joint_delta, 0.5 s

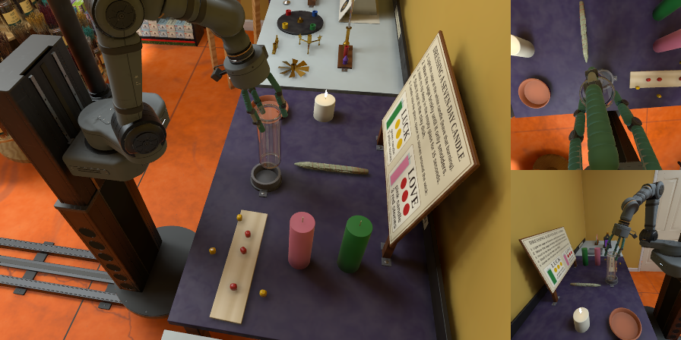R joints 28 -69 1 120 -26 52 -5, 480 106 237, 29 5 -96, 61 -78 14, 70. Torso joints 804. Base. Camera 615 -659 914, -15 64 -76, 98 18 -5

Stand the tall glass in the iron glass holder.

R526501473543493485537481 B500500500
